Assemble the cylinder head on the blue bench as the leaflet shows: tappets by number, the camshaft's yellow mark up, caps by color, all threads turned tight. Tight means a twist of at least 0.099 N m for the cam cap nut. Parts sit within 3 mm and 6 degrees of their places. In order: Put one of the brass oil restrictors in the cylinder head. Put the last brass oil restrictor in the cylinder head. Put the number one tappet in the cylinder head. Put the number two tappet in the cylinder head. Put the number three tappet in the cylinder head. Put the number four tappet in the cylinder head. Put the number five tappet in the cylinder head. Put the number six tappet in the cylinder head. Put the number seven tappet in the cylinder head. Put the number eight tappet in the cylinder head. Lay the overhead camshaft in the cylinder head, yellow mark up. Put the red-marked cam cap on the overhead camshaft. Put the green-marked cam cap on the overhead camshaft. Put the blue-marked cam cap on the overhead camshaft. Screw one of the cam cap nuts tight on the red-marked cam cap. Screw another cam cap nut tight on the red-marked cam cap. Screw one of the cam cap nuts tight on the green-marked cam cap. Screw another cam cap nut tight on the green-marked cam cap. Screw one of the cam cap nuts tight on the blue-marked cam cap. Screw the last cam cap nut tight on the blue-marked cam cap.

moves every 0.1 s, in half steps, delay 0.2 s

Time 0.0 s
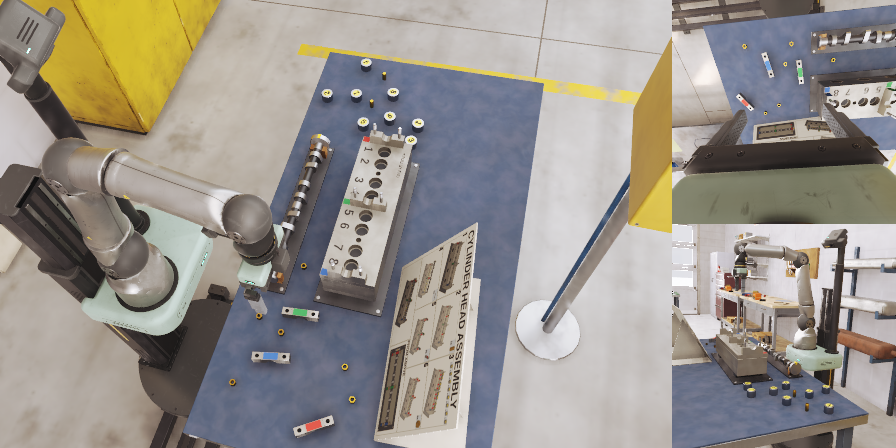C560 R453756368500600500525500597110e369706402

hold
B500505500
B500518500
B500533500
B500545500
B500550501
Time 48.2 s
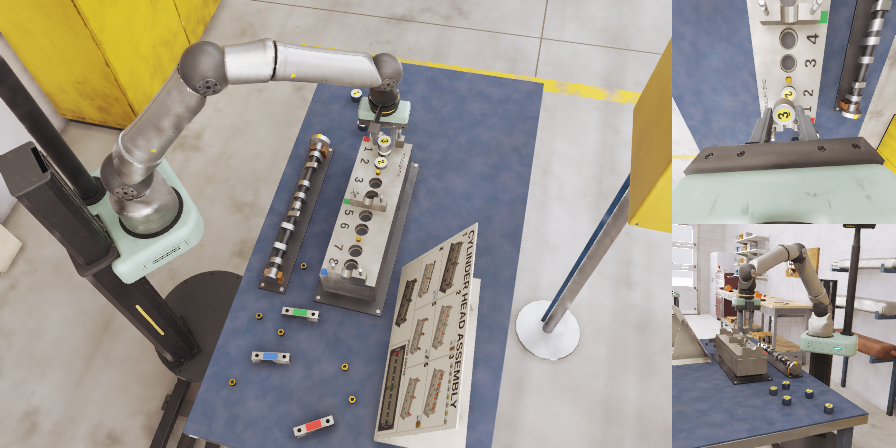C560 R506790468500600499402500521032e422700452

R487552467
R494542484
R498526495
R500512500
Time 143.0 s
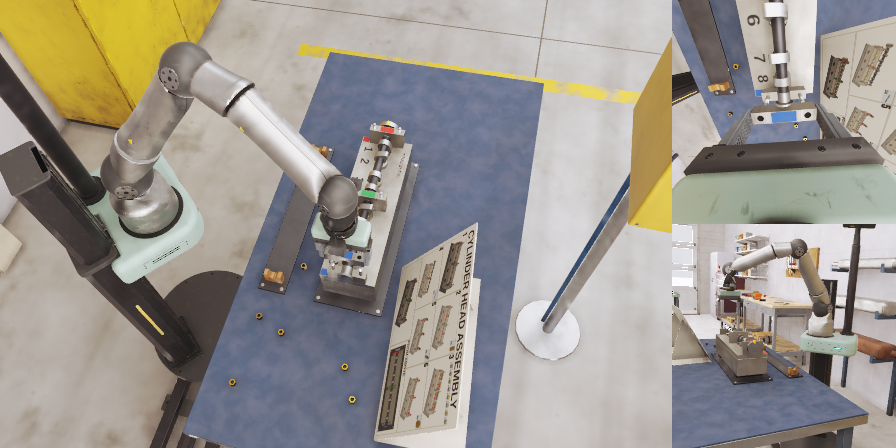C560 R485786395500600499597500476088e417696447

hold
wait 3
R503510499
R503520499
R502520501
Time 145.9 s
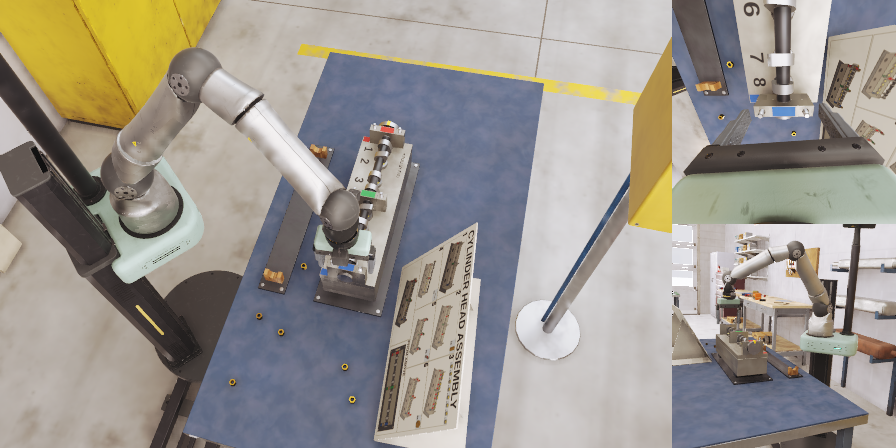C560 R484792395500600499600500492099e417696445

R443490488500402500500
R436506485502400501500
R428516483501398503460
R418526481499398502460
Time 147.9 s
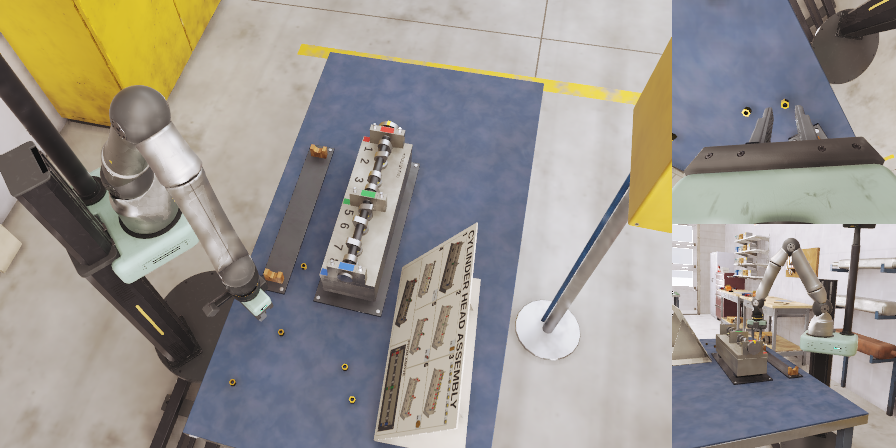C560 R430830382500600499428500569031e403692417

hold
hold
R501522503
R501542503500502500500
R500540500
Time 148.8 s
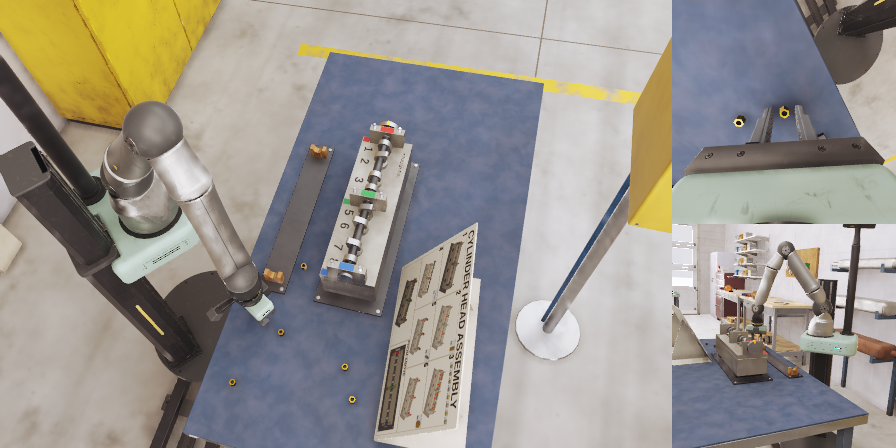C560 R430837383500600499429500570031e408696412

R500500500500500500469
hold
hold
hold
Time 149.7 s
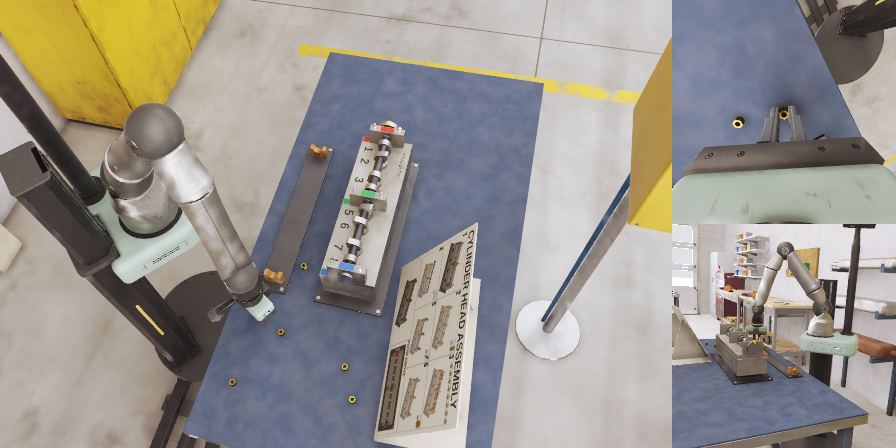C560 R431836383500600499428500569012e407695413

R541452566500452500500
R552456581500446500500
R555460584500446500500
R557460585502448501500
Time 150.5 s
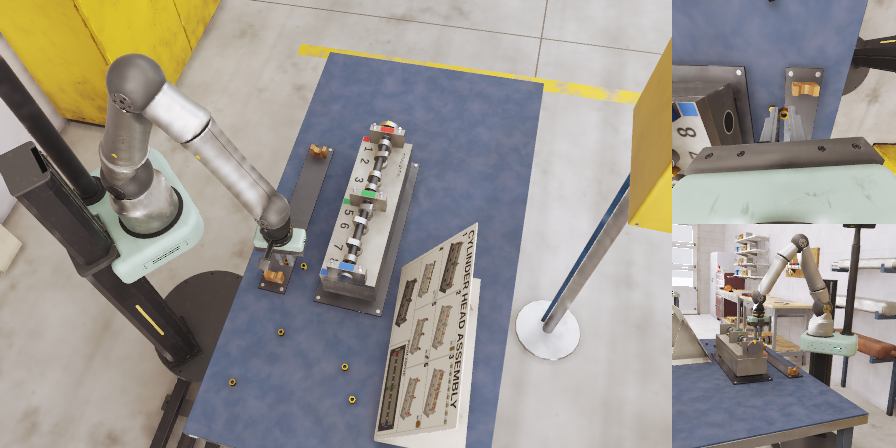C560 R450818412500600499400500509012e400686431

R556460587500448500500
R556460587503448499500e504500529
R556460587503448499500e510502525
R556462587500448500500e515506519
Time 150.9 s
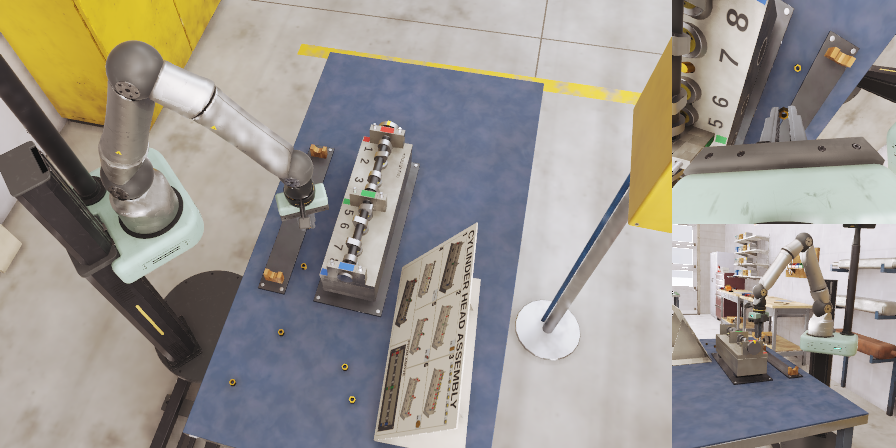C560 R464808434500600499407500464012e399685440

R557462585500448500500
R557460585500448500500
R557460585500448500500
R556460587500448500500
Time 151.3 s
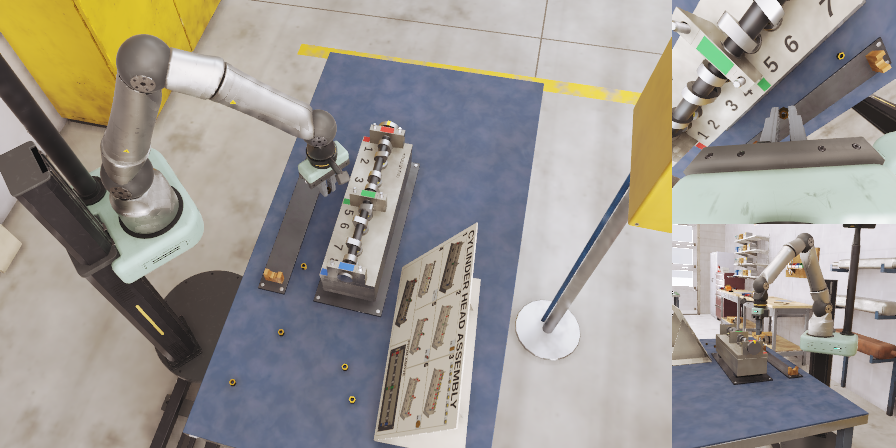C560 R476799453500600499428500430012e403687444

R556460587500448500500
R556460587501450498500
R555462584501448498500
R554464581500446500500
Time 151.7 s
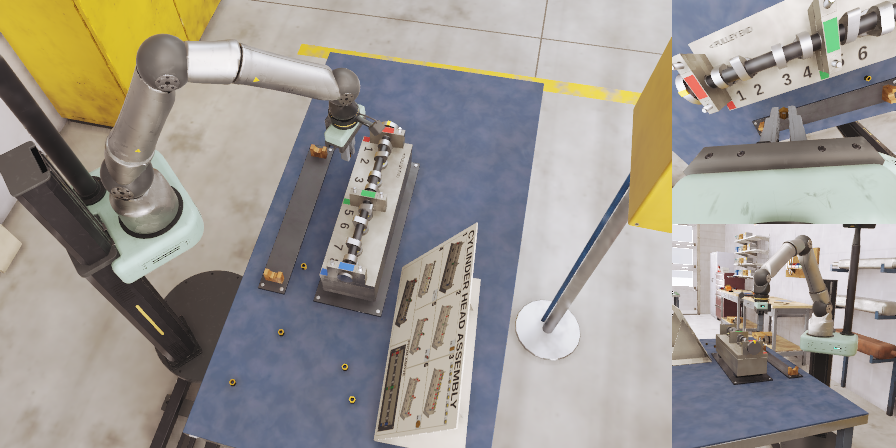C560 R489790473501600499461499408012e411691448

R551470578500448500500
R542488565500462500500
R530504548500476500500
R516516526501488498500
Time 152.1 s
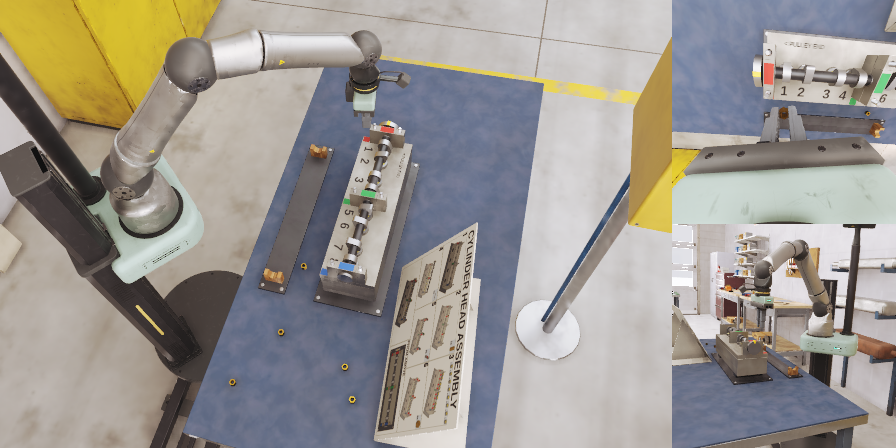C560 R499783488501600499495499400012e419697451

R505520507
hold
R501504498
hold
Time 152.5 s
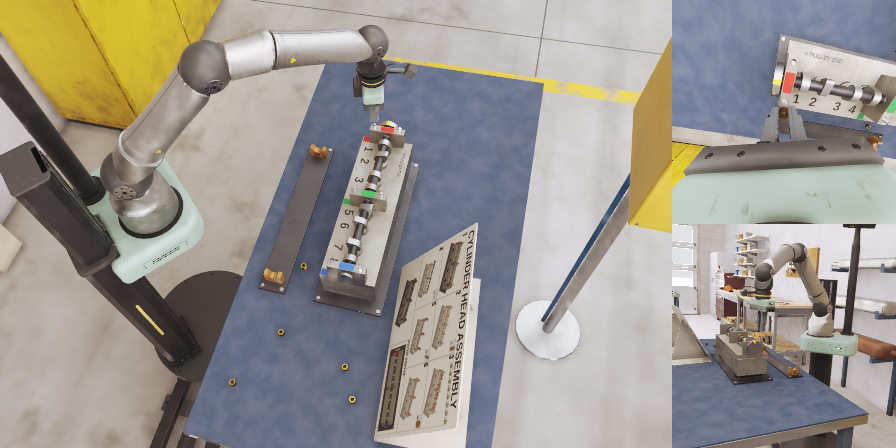C560 R502787493501600499503499400012e424702454

hold
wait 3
R500514500
R500526500501500498500
R500526500
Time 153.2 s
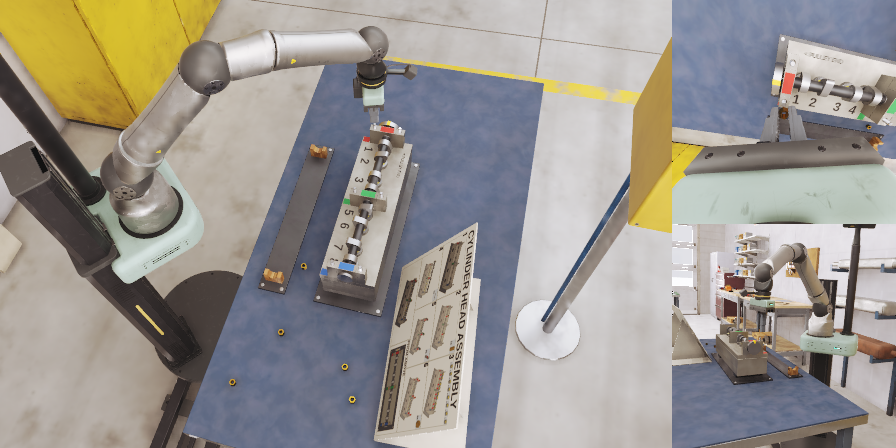C560 R502788493501600500503500400012e424702454

R501516498
R501512498
R500512500
R500514500
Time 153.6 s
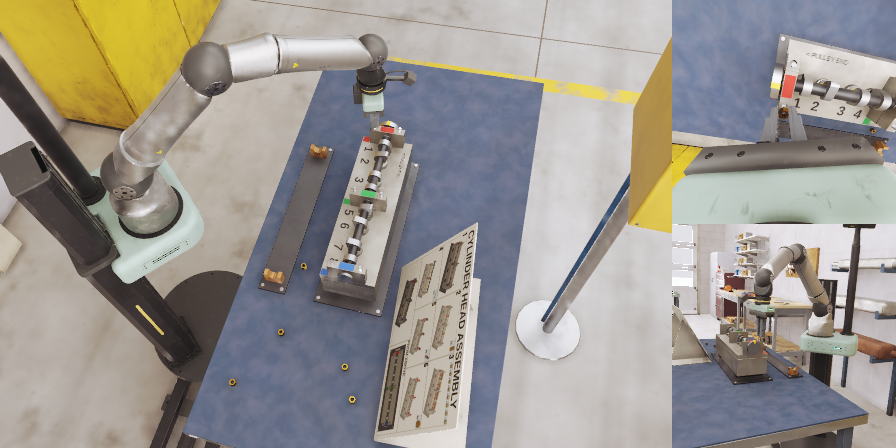C560 R502792492502600500503500400012e425703454

R500516500
R500512500
hold
hold
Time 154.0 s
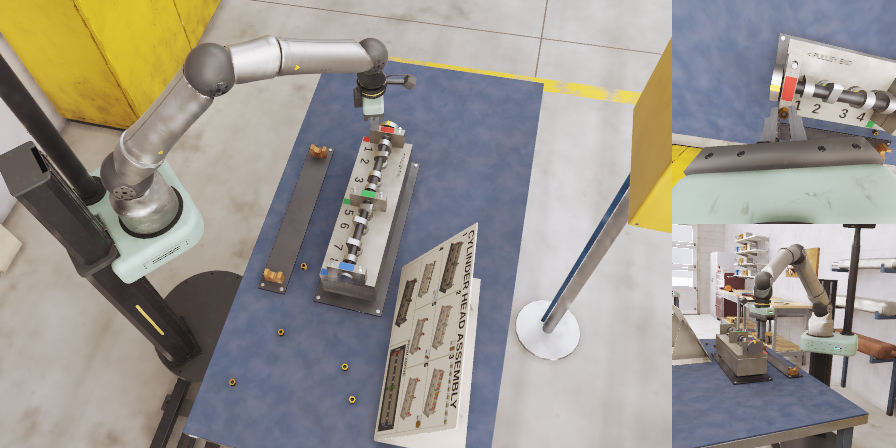C560 R502795493502600500503500400012e426703454

R500506500498550499500
R500506500498600499500
R500506500500616500500
R500506500500616500500
R500506500500618500500
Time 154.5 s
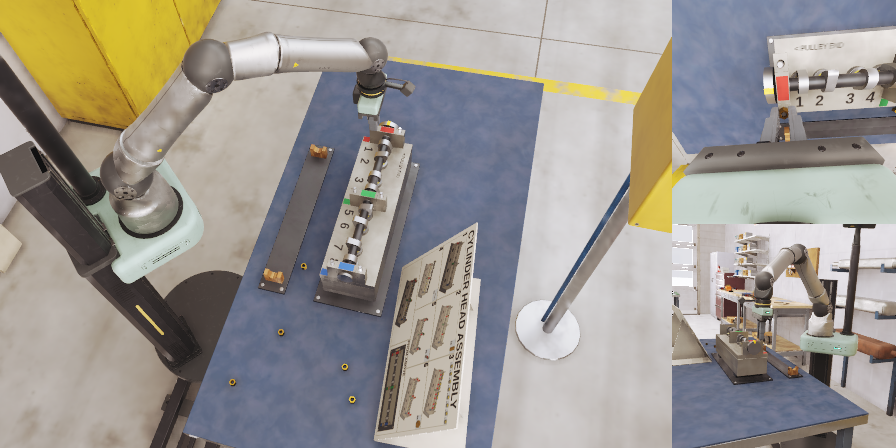C560 R502795493502600499456500410012e424703459

R500506500500618500500
R500504500500618500500
R500504500500618500500
R500504500500618500500
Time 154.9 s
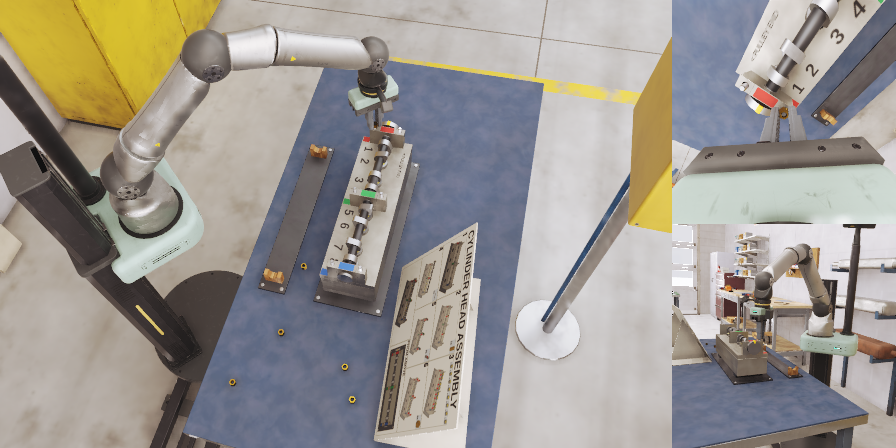C560 R502795493501600498402500478012e423703465

R500504500500618500500
R500504500500618500500
R500504500500618500500e492508534
R500504500500618500500
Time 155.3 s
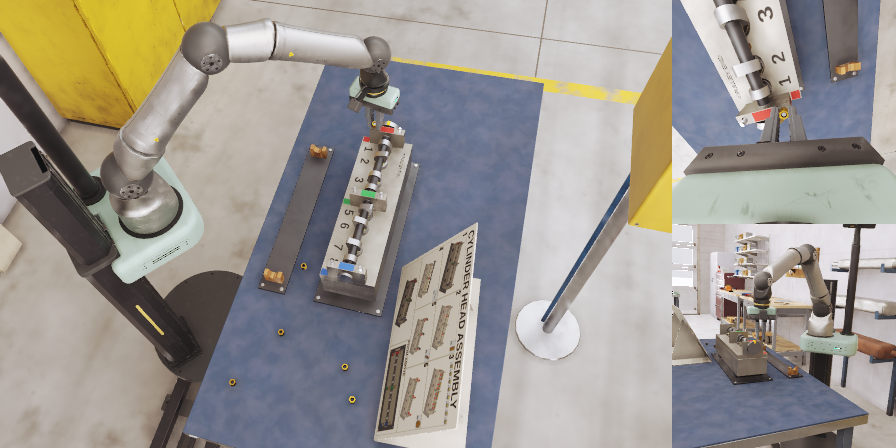C560 R502795493499600498416500554012e422704470

R500504500500618500500
R500504500500618500500
R500504500500618500500
R500502500500618500500
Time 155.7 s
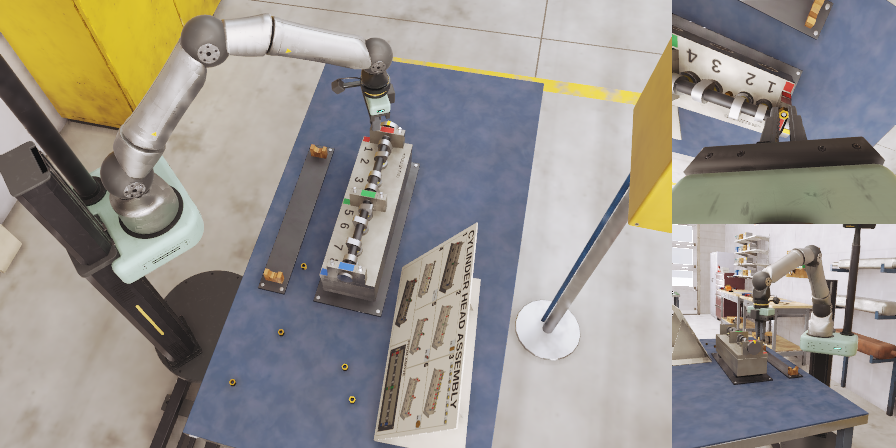C560 R502795493498600500490500599012e420705476

R500502500500618500500
R500502500500618500500
R500502500500616500500
R500502500500616500500
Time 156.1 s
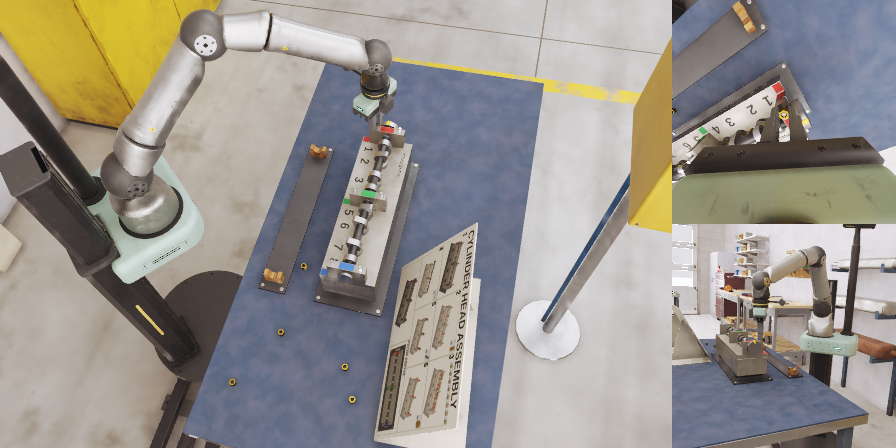C560 R502795492499600502579500561012e418707483

R500502500500618500500
R500502500500618500500
R500502500498608499500e489516537
R500502500498566499500
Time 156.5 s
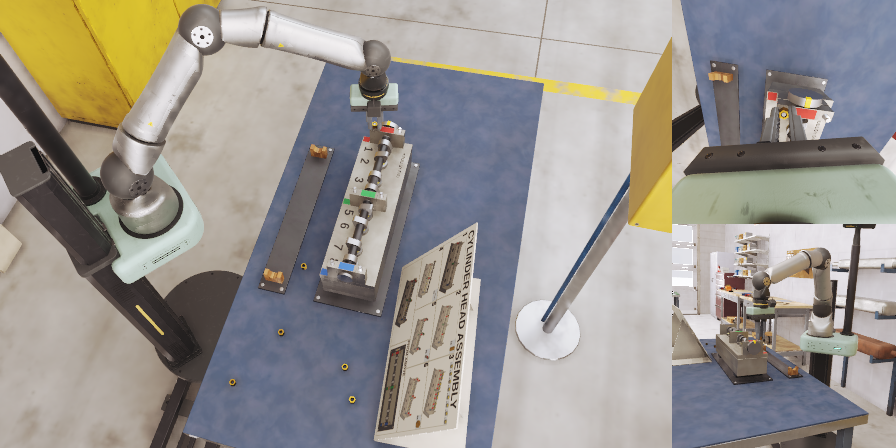C560 R502795492500600502597500476012e416709489

R500500500500522500500
hold
hold
R500500500500500500510
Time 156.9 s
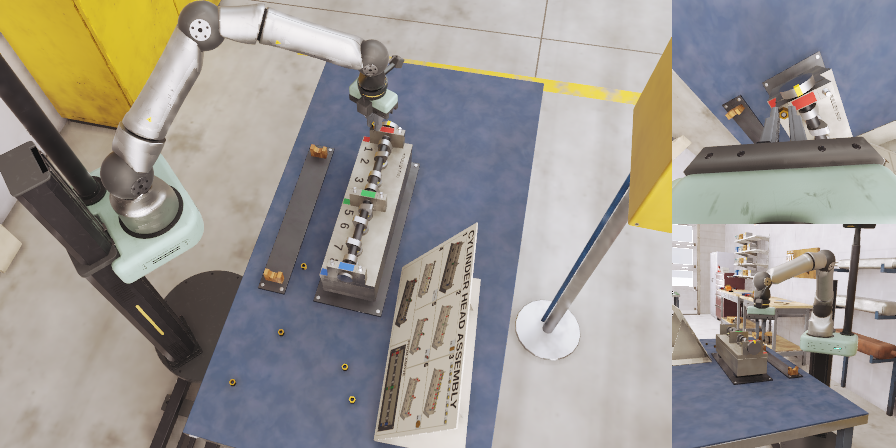C560 R502795492501600501579500439012e415710492

R500500500500500500509
hold
hold
R500500500500474500500
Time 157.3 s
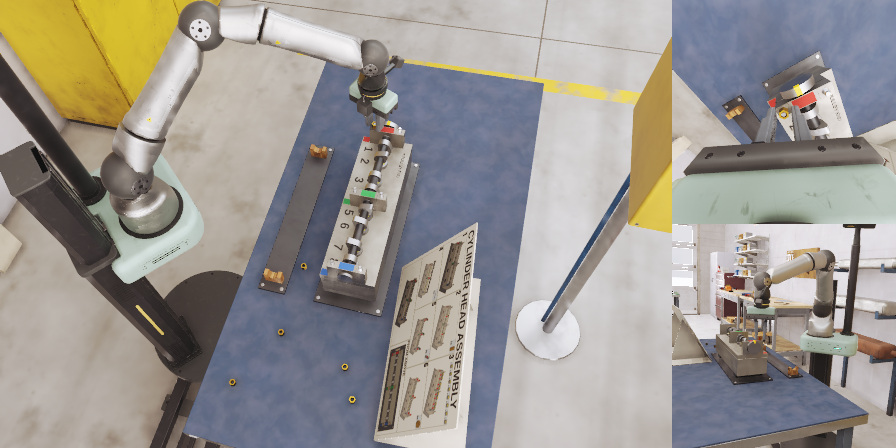C560 R502795492501600501579500439021e415710492

R500500500500428500500
R500500500500396500500
R502500501500388500500
R502500501500386500500
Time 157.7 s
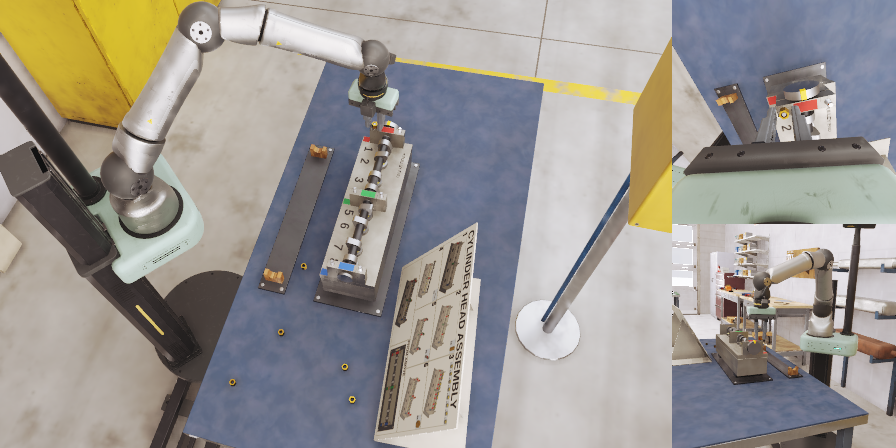C560 R502795492500600502598500482021e416708488

R500500500500386500500
R500500500500386500500
R500498500498388499500
R500498500498388499500
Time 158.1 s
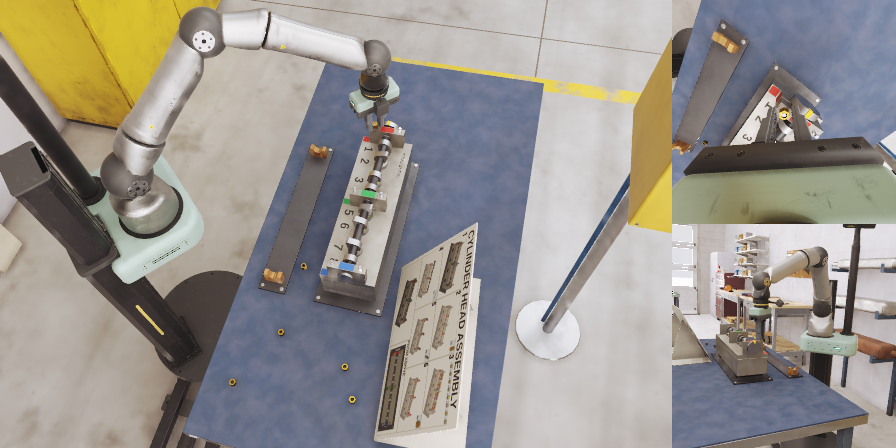C560 R502795492499600501577500564021e418706482

R500500500499388502500
R500500500499386502500e507496481
R500500500500386500500
R499500502500388500500
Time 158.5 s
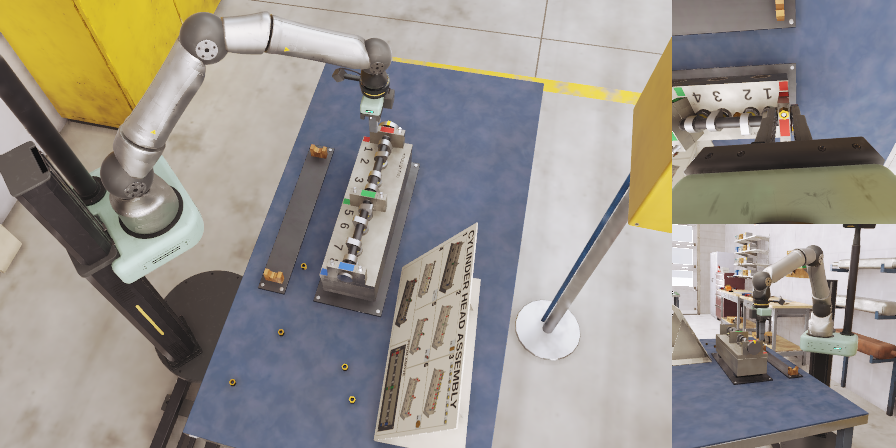C560 R502795492499600500511501599021e420705477

R501500498500388500500
R500500500500386500500
R500500500500388500500
R500500500500388500500
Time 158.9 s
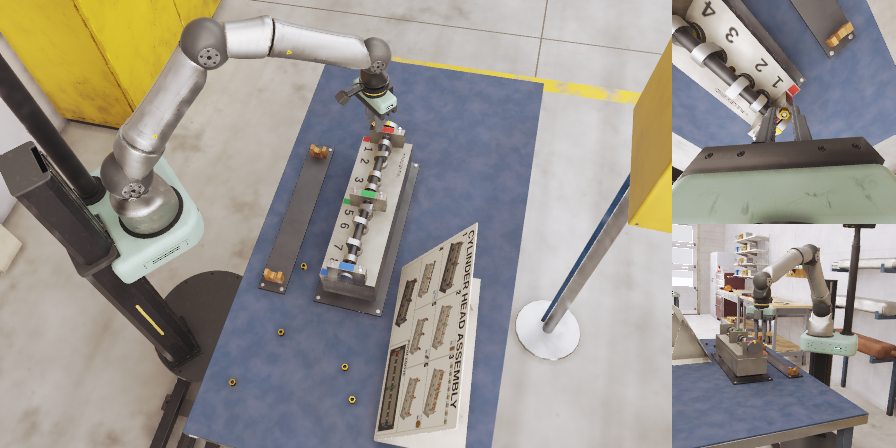C560 R502795493500600499423501564021e421703471

R498500499500388500500
R498500499502386501500
R500500500501386503500
R502500501500388500500
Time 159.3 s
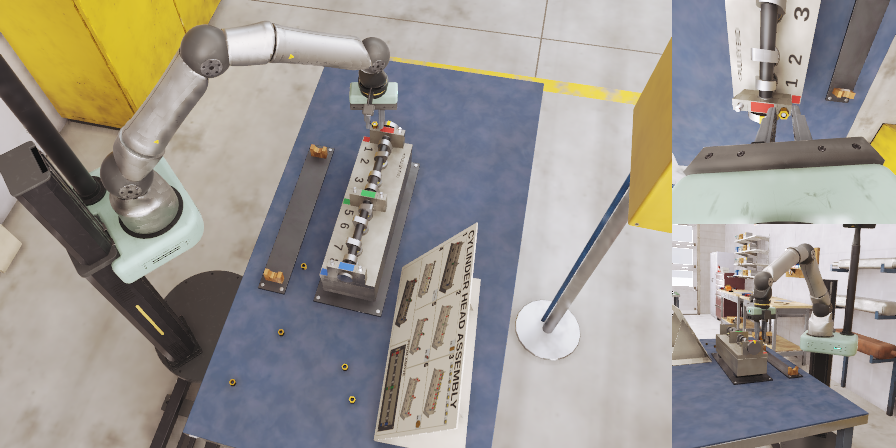C560 R502795493500600499402500483021e423703464

R500498500500388500500
R498498499500388500500
R500500500500386500500
R500502500500412500479
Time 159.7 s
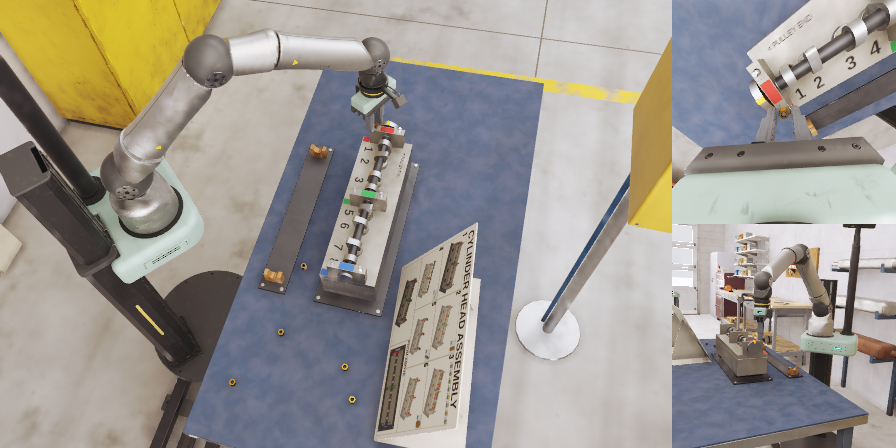C560 R502794493500600499449500414021e425703458

R501500498500460500500
R500500500
hold
R500500500500526500500
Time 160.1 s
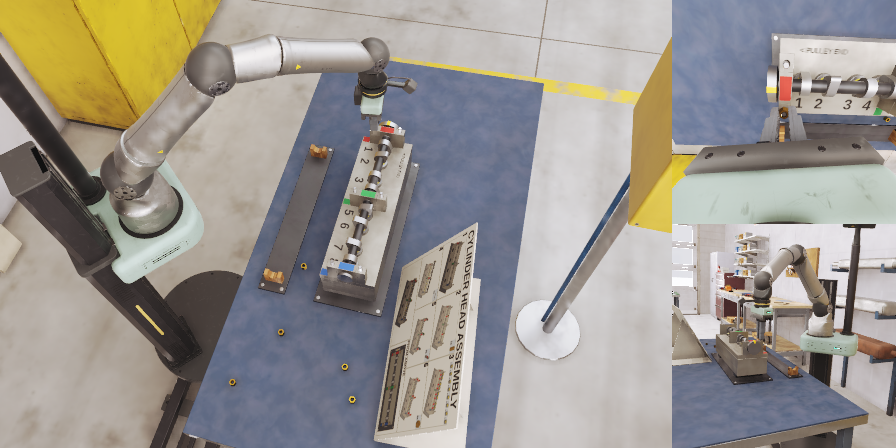C560 R502795493501600500488500401012e426704455

R500500500500572500500
R500500500500604500500
R500500500500612500500
R500500500500612500500
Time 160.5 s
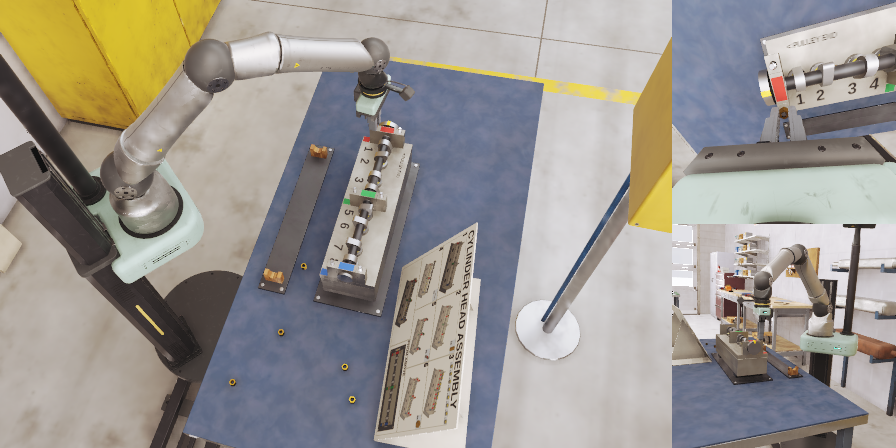C560 R502795493500600500443500418012e425703458

R500500500500614500500e488498534
R500500500500614500500
R500500500500612500500
R500500500500612500500
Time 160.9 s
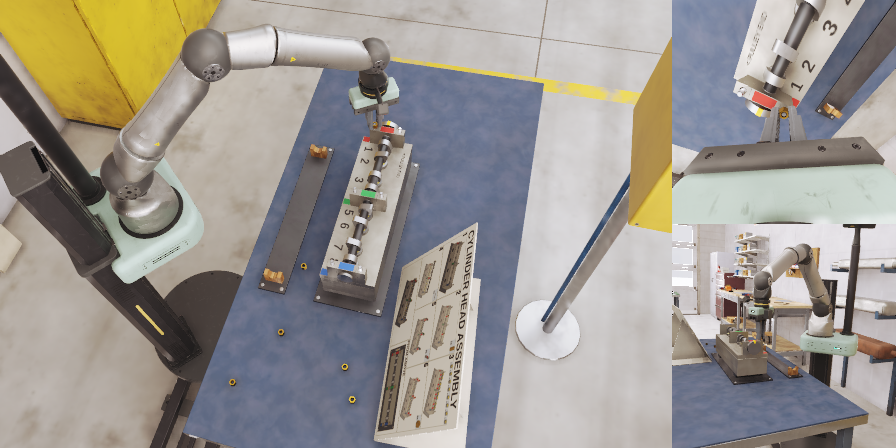C560 R502795493500600500400500491012e423703465

R500500500500614500500
R500500500500614500500
R500500500500612500500
R500500500500612500500
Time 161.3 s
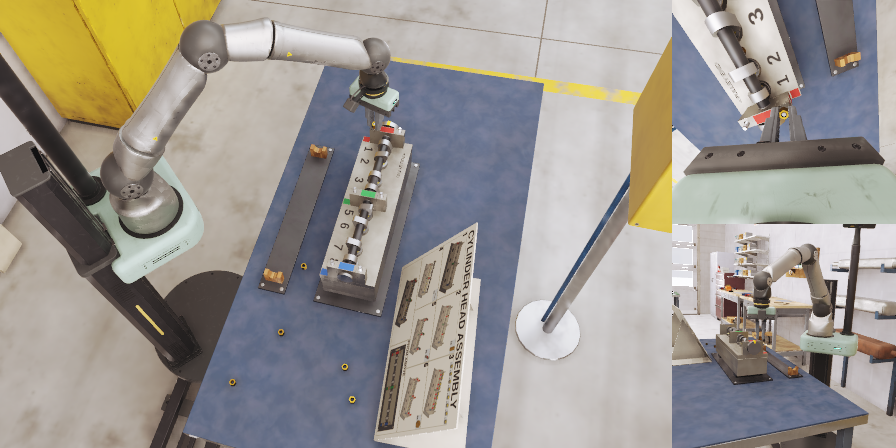C560 R502795493500600500429500570012e421703471

R500500500500614500500
R500500500500614500500
R500500500498612499500
R500500500498612499500
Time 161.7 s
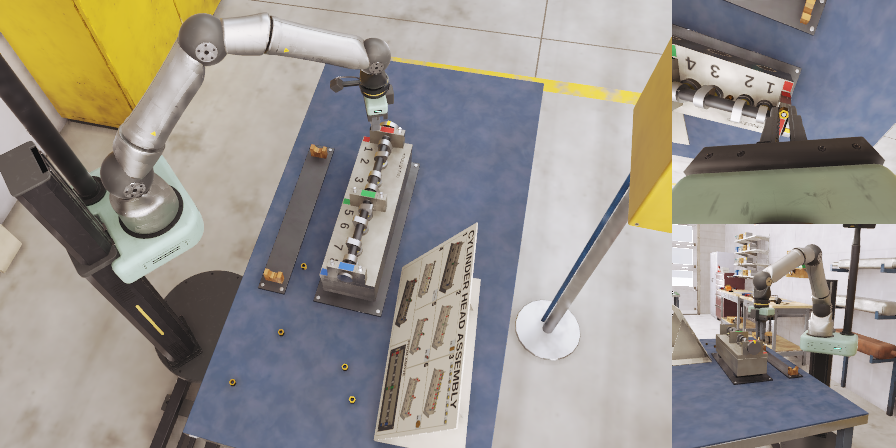C560 R502795493500600500508500600012e419704477

R500500500500612500500
R500500500501614498500
R500500500501614498500e490512535
R500500500500612500500
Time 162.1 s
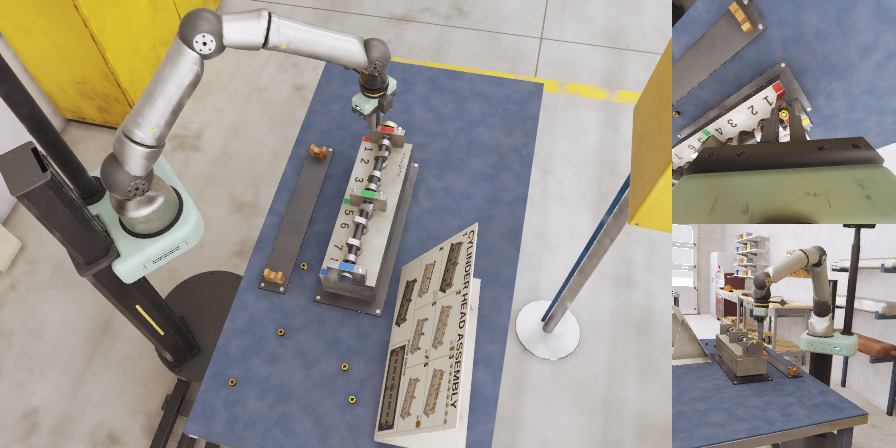C560 R502795492500600500581500558012e417706483

R500500500500612500500
R500500500498614499500
R500500500498614499500
R500500500501586498500
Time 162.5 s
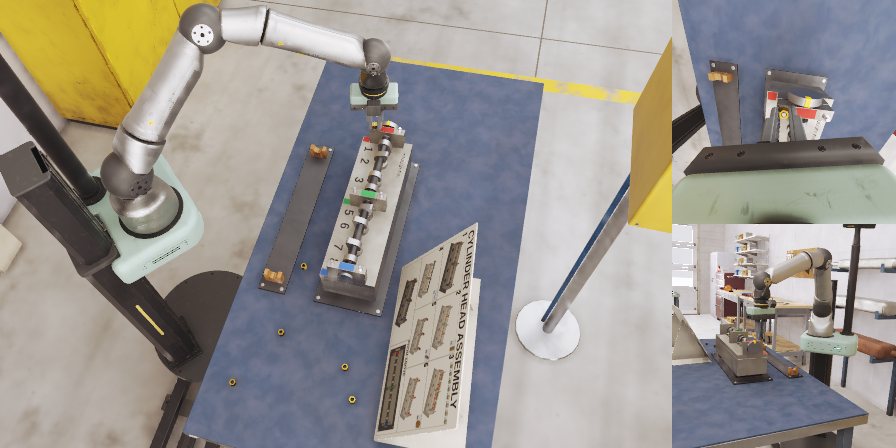C560 R502795492500600500597500475012e416709490

R500500500501540498500
hold
hold
R500500500500500500510
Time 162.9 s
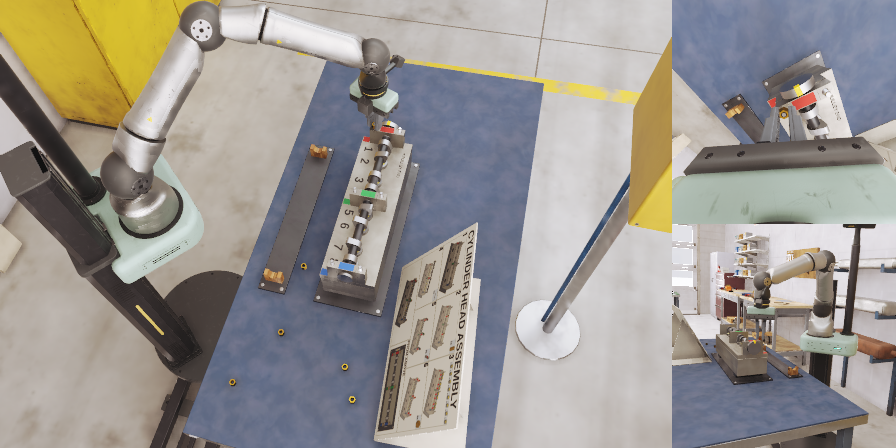C560 R502795492500600500580500439012e415711493

R500500500500500500509
hold
hold
R500500500500492500500
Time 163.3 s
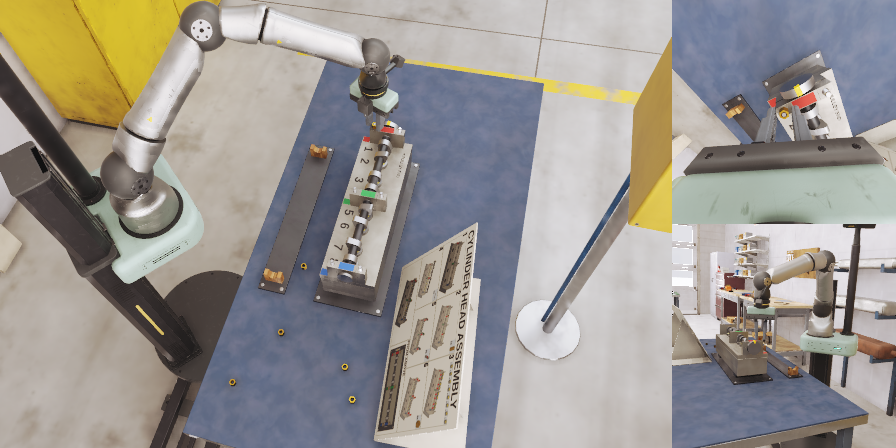C560 R502795492500600500580500439021e415711493

R500500500500452500500
R500500500500408500500
R500500500500390500500
R500500500500388500500
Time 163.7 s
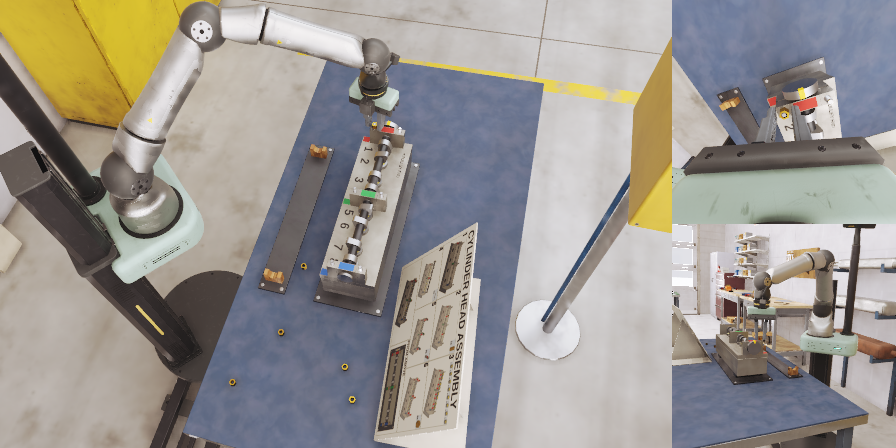C560 R502795492500600500592500462021e415710492

R500500500500388500500
R500500500500388500500
R500500500498386499500
R500498500500386500500
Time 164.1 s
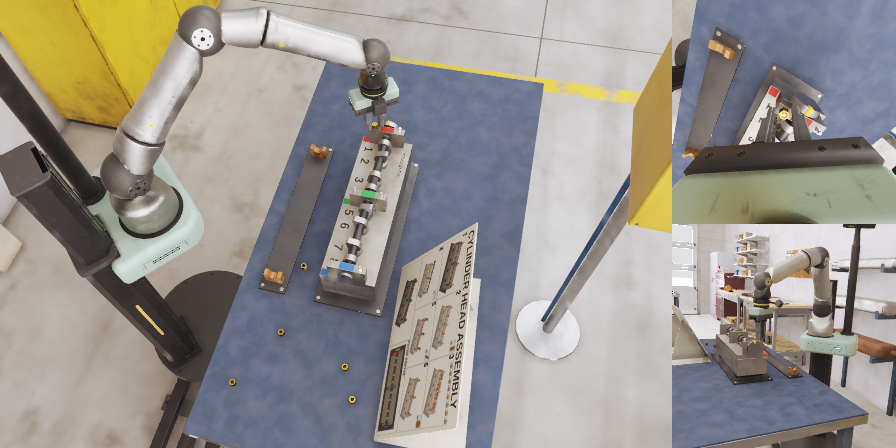C560 R502795493500600500583500555021e417706483

R500500500499388502500
R503500499499388502500e508496479
R500500500500386500500
R500500500500386500500
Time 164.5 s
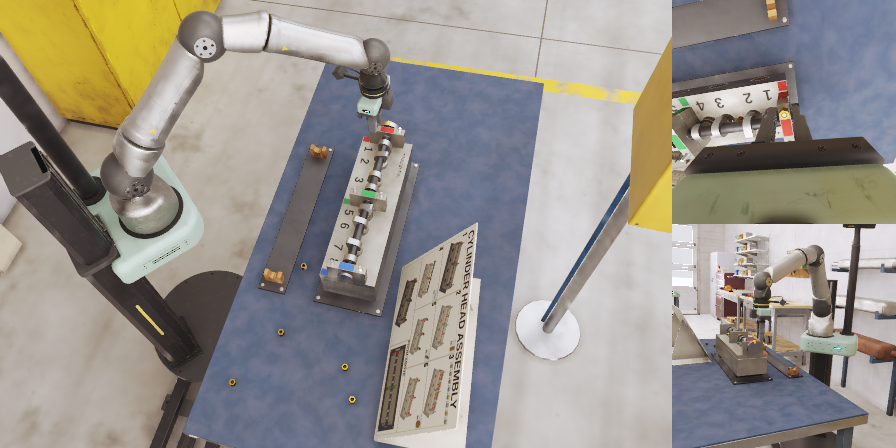C560 R502795492500600499522501598021e419704478

R500500500500388500500
R499500502499388502500
R498500499499386502500
R500500500500386500500
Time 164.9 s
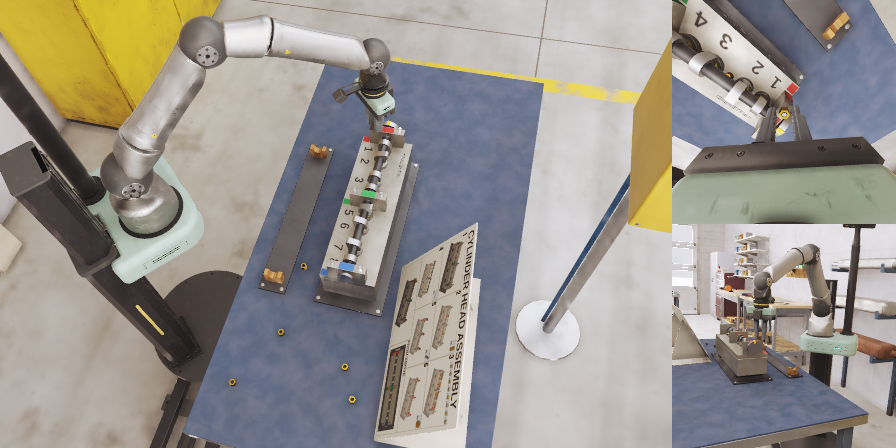C560 R502795493500600499431501572021e421703471

R500500500500388500500
R500500500500388500500
R500500500500386500500
R500500500500386500500
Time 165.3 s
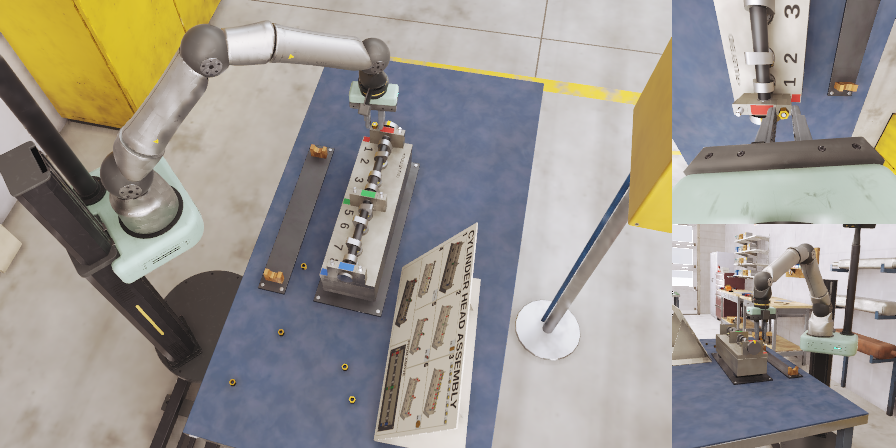C560 R502795493500600499400500494021e423703465

R500500500499388502500
R500500500499388502500
R500500500502388501500
R500500500502396501479
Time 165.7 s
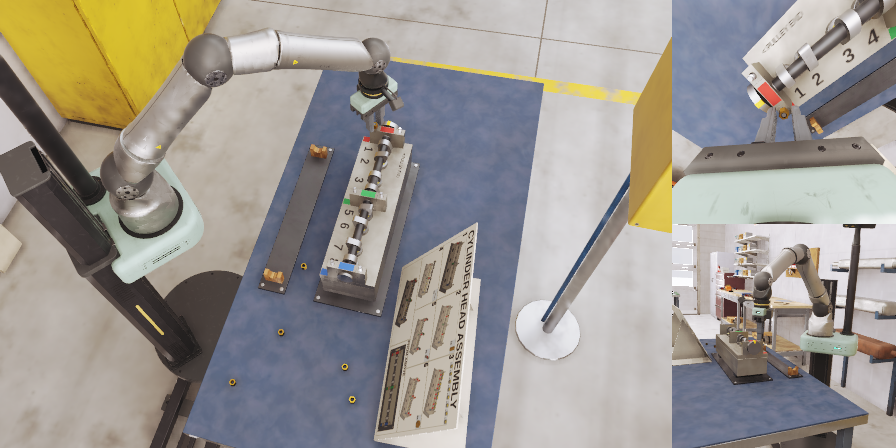C560 R502795493500600499441499419021e425703459

R500500500500436500500
R500500500500478500500
R500500500
R500500500500508500500
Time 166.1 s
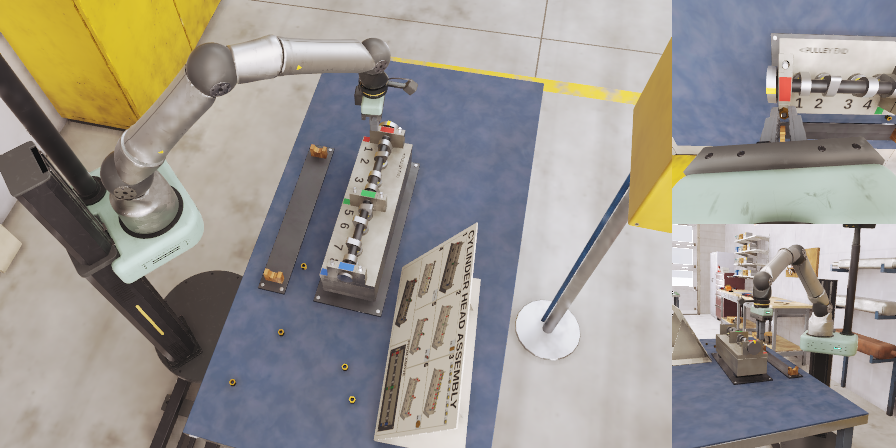C560 R502795493500600500488500401012e426704455

R500500500500550500500
R500500500500592500500
R500500500500610500500
R500500500500612500500
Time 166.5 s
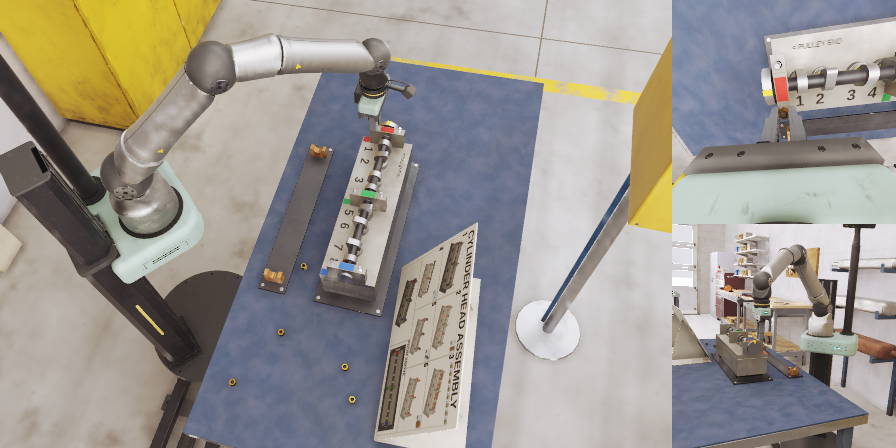C560 R502795493500600500453500412012e425704457

R500500500498612499500e487496536
R500500500498614499500
R500500500500614500500
R500500500500612500500
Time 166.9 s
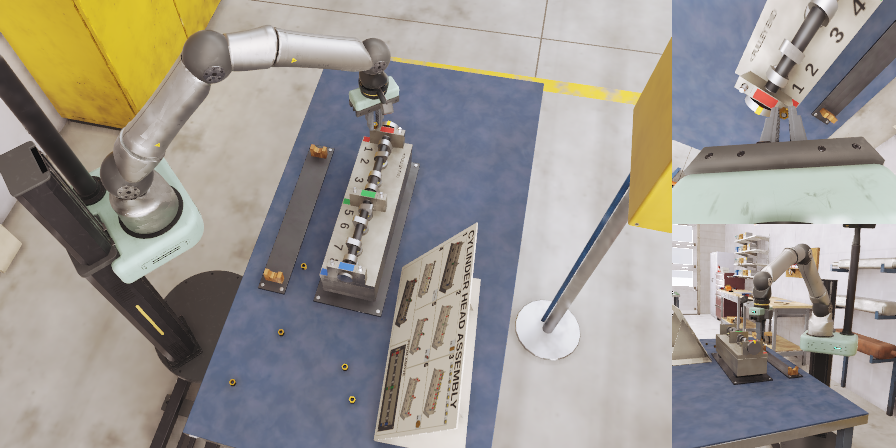C560 R502795492500600499402500480012e423703464

R500500500500612500500
R500500500500612500500
R500500500498612499500
R500500500498614499500
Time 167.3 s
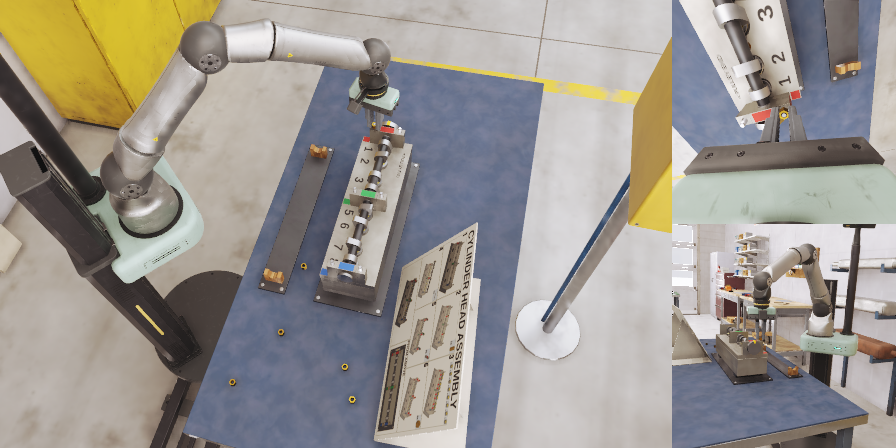C560 R502795492500600500421500562012e421703470

R500500500500614500500
R500500500501614498500
R500500500501612498500
R500500500500612500500
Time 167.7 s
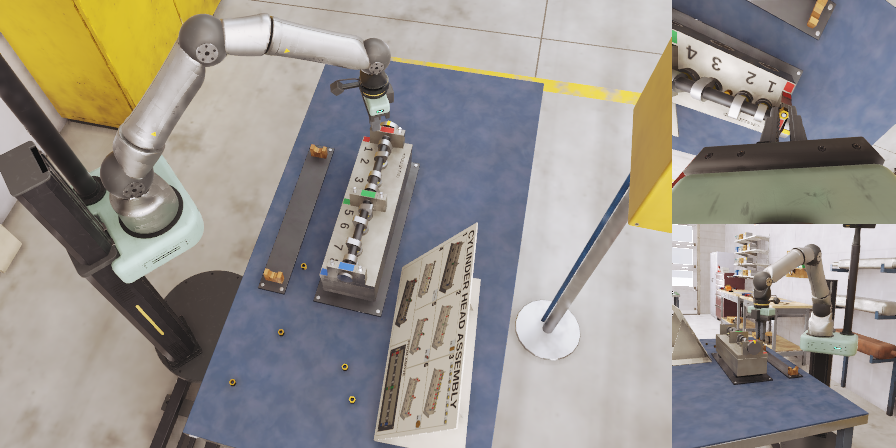C560 R502795493500600500486500599012e420704475

R500500500500612500500
R500500500500612500500
R500500500500614500500e492514536
R500500500500614500500
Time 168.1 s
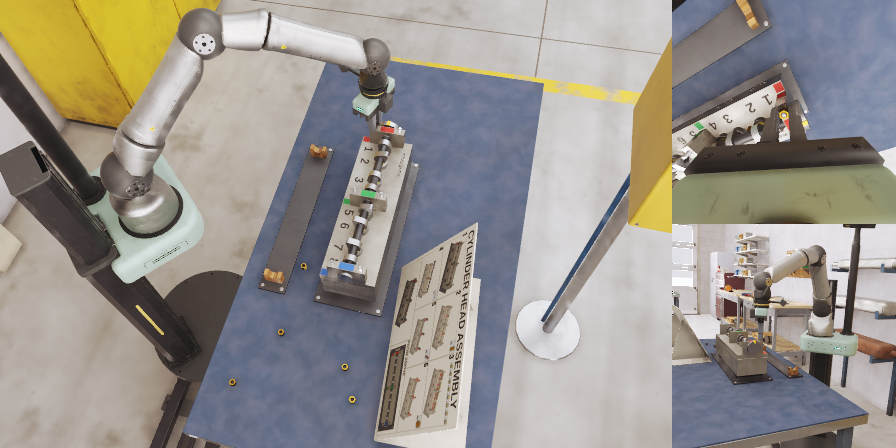C560 R502795493500600500574500567012e418705482

R500500500498612499500
R500500500498612499500
R500500500500614500500
R500500500500606500500
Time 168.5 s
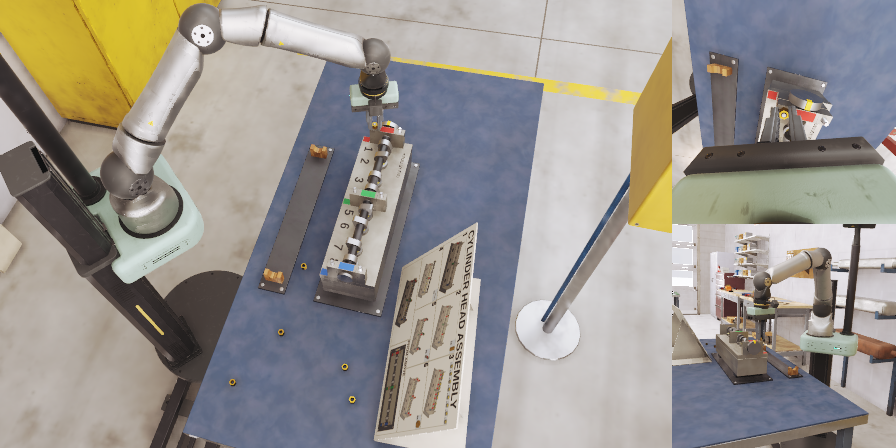C560 R502795493500600500599500486012e416709489

R500500500500564500500
R500500500498520499500
hold
R500500500500500500500
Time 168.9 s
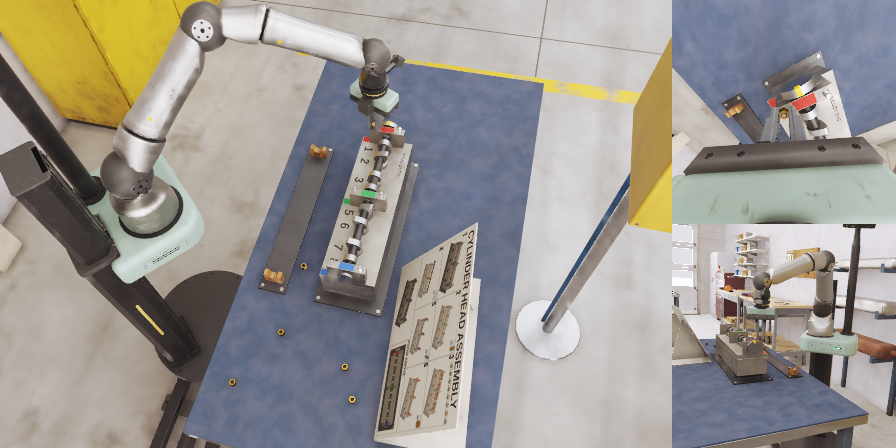C560 R502795493500600500580500440012e415711493

R500500500500500500510
R500500500500500500509
hold
hold
